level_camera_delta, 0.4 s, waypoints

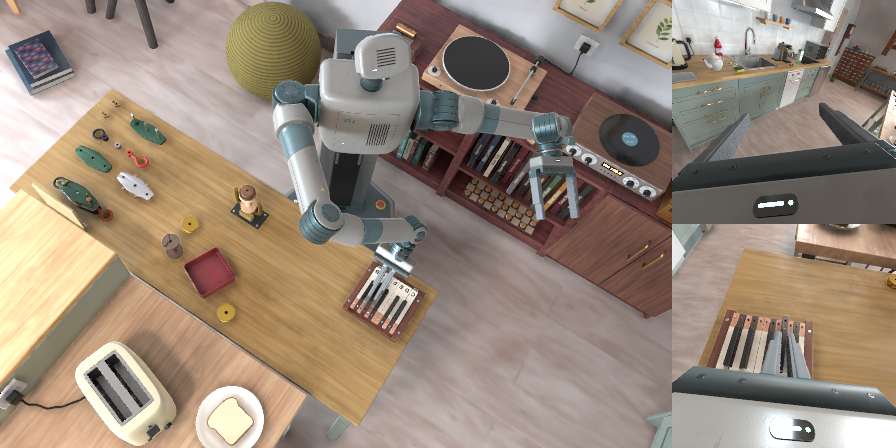R 283 1865 607, -37 73 -58, -84 0 54, 10. L 760 1496 736, 12 32 -94, -91 -35 -23, 128. Base. Camera 1945, 8 91 41, 100 -8 0

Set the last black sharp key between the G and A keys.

R500511500500500500490 L500500500500500500500 B500500500
